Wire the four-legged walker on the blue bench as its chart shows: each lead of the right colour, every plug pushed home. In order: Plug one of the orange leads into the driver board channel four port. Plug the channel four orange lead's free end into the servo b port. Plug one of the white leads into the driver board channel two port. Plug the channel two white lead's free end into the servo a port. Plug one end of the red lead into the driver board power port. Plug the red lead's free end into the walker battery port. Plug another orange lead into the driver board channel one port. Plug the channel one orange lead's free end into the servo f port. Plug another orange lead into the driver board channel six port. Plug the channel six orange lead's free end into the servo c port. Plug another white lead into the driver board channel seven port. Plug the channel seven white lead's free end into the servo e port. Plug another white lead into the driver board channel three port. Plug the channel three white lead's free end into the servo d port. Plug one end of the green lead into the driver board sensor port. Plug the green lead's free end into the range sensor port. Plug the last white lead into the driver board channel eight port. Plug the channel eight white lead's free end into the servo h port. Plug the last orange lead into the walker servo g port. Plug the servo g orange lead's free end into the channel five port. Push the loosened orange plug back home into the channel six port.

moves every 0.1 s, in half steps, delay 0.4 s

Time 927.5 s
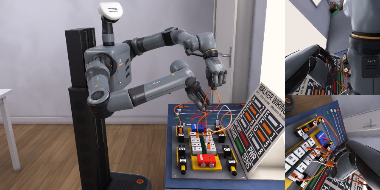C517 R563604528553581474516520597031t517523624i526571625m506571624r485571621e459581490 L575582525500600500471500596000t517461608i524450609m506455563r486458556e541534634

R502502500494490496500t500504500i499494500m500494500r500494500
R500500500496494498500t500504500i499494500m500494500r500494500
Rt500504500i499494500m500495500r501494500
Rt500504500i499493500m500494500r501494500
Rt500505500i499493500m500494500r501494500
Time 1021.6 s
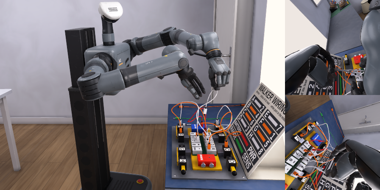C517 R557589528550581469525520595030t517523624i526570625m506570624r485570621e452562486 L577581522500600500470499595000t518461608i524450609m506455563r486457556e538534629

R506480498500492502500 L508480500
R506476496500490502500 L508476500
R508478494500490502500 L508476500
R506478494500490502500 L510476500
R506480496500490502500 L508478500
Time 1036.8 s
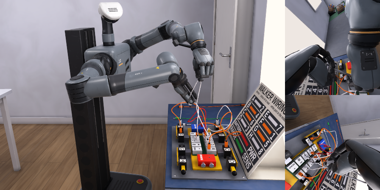C517 R548593523556581482507517598000t516540623i525560625m506551624r487551621e441564487 L560571521499600500471499596000t517461608i524451609m506455563r486457556e536525633

hold
hold
hold
hold
hold
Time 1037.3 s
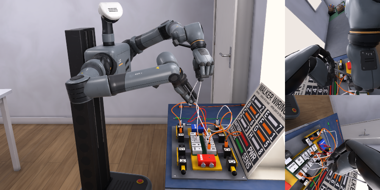C517 R548593523556581482507517598000t516540623i525560625m506552623r487551621e441564487 L560571521499600500471499596000t517461608i524451609m506455563r486457556e536525633

hold
hold
hold
hold
hold
hold
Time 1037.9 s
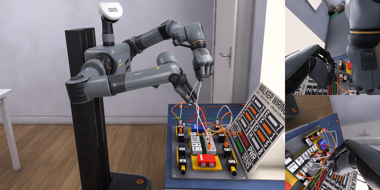C517 R548593523556581482507517598000t516540623i525560625m506552624r487551621e441564487 L560571521499600500471499596000t517461608i524451609m506455563r486457556e536525633

hold
hold
hold
Rt508526487i498472486m500499500
hold
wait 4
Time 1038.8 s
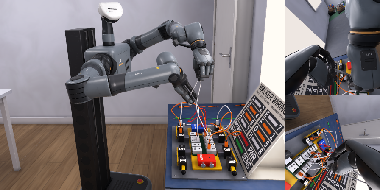C517 R548593523556581482507517598000t516540623i525560625m506552624r487551621e441564487 L560570521499600500471499596000t517461609i524451609m506455563r486457556e536525633

Lt501492495i499506495m500500502r500501502
Lt500501497i500495498m500501507r500501505
Lt500508499i501488500m500500508r500503507
Lt500509500i501487501m500500506r500502507
Rt505530485i498479492m500494496r500499500 Lm500500506r500501505
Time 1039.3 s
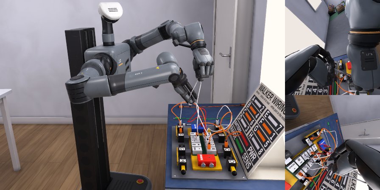C517 R548593523556581482507517598000t516540623i525560625m506552624r487551621e441564487 L560570521499600500471499596000t517461609i524451609m506455563r486457556e536525633

Lr500500504
Li500499500
Lr500500501
hold
hold
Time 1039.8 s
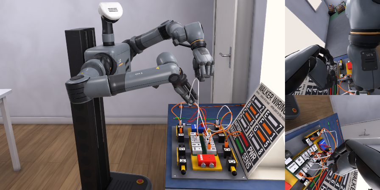C517 R548593523556581482507517598000t516540623i525560625m506551624r487551621e441564487 L560570521499600500471499596006t517469608i525438609m506456572r487460565e536525633

hold
R500500498 L500500504
R505502482506504500500 L503496524500502500500
R511506464514510499500 L510490550500506498500e516486551
R516508447520516501500 L515484573500510500500e521486575
R520510435524518501500 L515482589500514500500e523492589
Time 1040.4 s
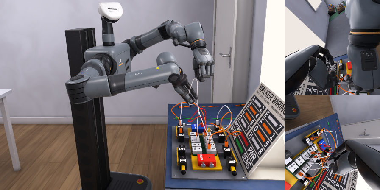C517 R548593523556581482507517598000t514543622i525562626m506552623r487551621e441564487 L560570521499600500471499596007t517470608i525437609m506456575r487460567e536525633

R531516429526520499500 L518484599500516500500e520496597
R541522428526520499500 L518484605500516500500e514500598
R554528434524520499500 L518486605502514502500e510508596
R566534441522518499500 L520492607502514502500e503512592
R572536447520516499500 L520498607502516502500e497514590
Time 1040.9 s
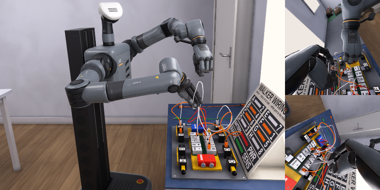C517 R552595511554583488517503599000t514543622i525562626m506552623r487551621e440569487 L562568536500600500478500598007t517470608i525437609m506456575r487460567e541522648

R574538451518516499500 L520502607502516500500e493520588
R570544455516516499500 L520506607502516500500e487520585
R563554462514514499500 L518512607500516502500e481520581
R545570474510510500500 L518522603500516502500
R528582487504506500500 L518534599502514500500
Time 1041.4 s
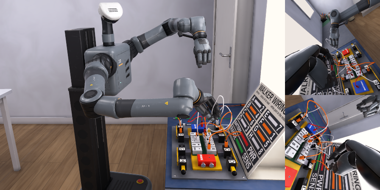C517 R567603494553585499533480592000t514543622i525562626m506552623r487550621e454581490 L567565565500600499492501600007t517470608i525437609m506456575r487460567e543524675

R512580496 L515554589502512500500
R502570500500502498500 L513570578502510502500
R500556502 L510584560502508502500e483526539
R500544502 L508596544e489524526
R500524502 L505602530500502500500e495526518
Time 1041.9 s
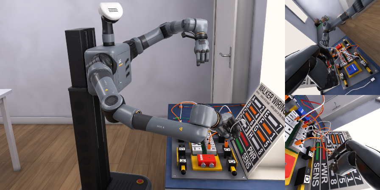C517 R582620486553585504542469585000t514543622i525562626m506552623r487550621e471588496 L572570594501600499506501600007t517470608i525437609m506456575r487460567e538531698

L503604522500502500500
L501604518
L501606514
L500606512
L500606512e510532494
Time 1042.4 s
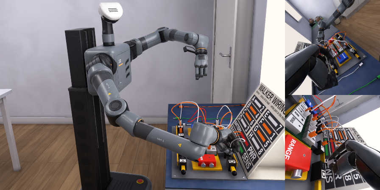C517 R583634486554584504543468585000t514543622i525562626m506552623r487550621e472594500 L575594609500600499512501599007t517470608i525437609m506456575r487460567e534539707

L501606514
L502602512
L500592512
L500580512
L500562508
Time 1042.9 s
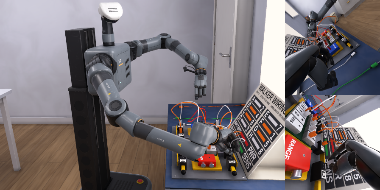C517 R583634486554584504543469585000t514543622i525562626m506552623r487550621e472594500 L575624613500600500513500599007t517470608i525437609m506456575r487460567e536549708

L500546504e504516494
L500526504
hold
hold
hold
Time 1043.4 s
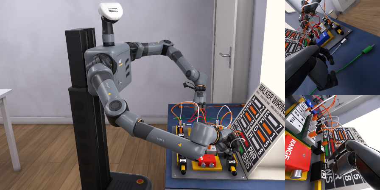C517 R583634486554584504543469585000t514543622i525562626m506552623r487550621e472594500 L575648616500600500513500599007t517470608i525437609m506456575r487460567e538560706

hold
R502504496508494504500 L500500496
R504508494516488505500 L500502494500502500500
R504510496514490505500 L500504492500504500500
R502510498508496504500 L500504492
R498508500 L498504494502502500500
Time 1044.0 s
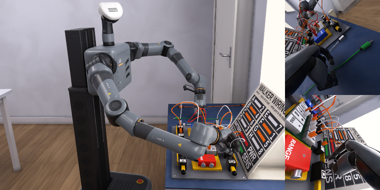C517 R583634486554584504543469585000t514543622i525562626m506552623r487550621e472594500 L575651617500600500513500599007t517470608i525437609m506456575r487460567e538561705

R498506500 L498504494502502500500
R500508500 L500504496500502500500
R500508500 L502508498
L500510500
L498510500
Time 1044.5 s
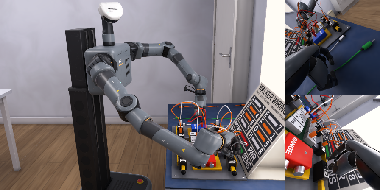C517 R583636486550585516539462584000t514543622i525562626m506552623r487550621e483591504 L575652615500600500515500599007t517470608i525437609m506456575r487460567e539562703

L500506500
hold
hold
R500508500
R500512500500506502500
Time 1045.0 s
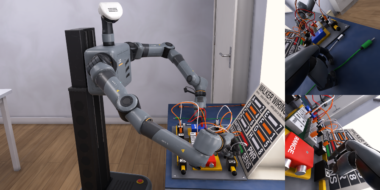C517 R583637486550585516539462584000t514543622i525562626m506552623r487550621e483591504 L575654614500600500516500599007t517470608i525437609m506456575r487460567e540563702

R498516498500508502500
R498518498
R500520498498500500500
R500520498498494500500
R500520498500490502500
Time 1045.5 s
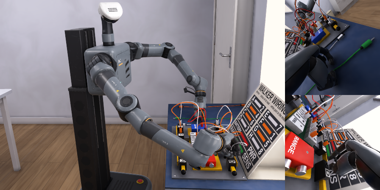C517 R583637486550585515540462583000t514543622i525562626m506552623r487550621e483592504 L575654614500600500516500599007t517470608i525437609m506456575r487460567e540563702

R502522498500490504500
R500522498
R500520498498500502500
R498520498498504502500
R498522498498506502500
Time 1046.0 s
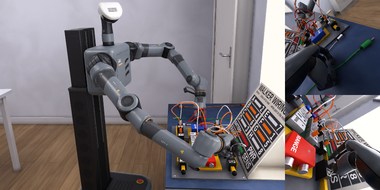C517 R583638485551584517537461584000t514544621i525563626m506553624r487550621e486590505 L575654615500600500516500599007t517470608i525437609m506456575r487460567e540563702

R498522498498506502500
R498524496
hold
hold
hold
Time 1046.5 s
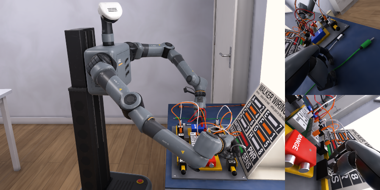C517 R583639485551585516537461584000t514545621i525563626m506554624r487551621e487590506 L575654615500600500516500599007t517470608i525437609m506456575r487460567e540563702

L502504498
L502506498
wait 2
Lt500496500i499505500
hold
Lt500496500i499505500
Lt500497500i499505500
Li499505500
Lt500498500i499505500
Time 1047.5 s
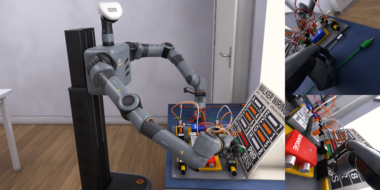C517 R583639485551584515538461584000t514546621i525564626m506554624r487551621e485591505 L575654615500600500516500599006t517470607i525438609m506456575r487460567e540564702

Lt500497500i499505500
Lt500496501i500505500
Li500504499
Lt500496500i500504499
Lt500495500
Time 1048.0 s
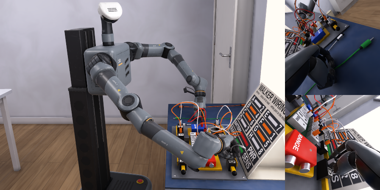C517 R583639485551584515538461584000t514546621i525564626m506554624r487551621e485591505 L575654615500600500516500599000t517465607i524447609m506456575r487460567e540564702

Lt500498499i500503498m500500499
Lt501493496i500507495m500500497r500500498
L502506498t501489494i499511492r500500497
L502504498t502488494m500500497r500500497
Lm500500497r500500497
